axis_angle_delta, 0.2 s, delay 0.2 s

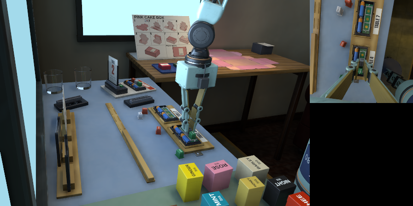R 568 -127 922, 0 0 -100, -95 -32 0, 16. Base. Camera 771 753 1402, -7 -91 -41, -100 5 7

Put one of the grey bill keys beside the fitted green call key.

position: 0.0 0.0 -0.3; rotation: -0.19 -0.98 0.04 0.1; gripper: 3.1
base: 0.0 0.0 0.0
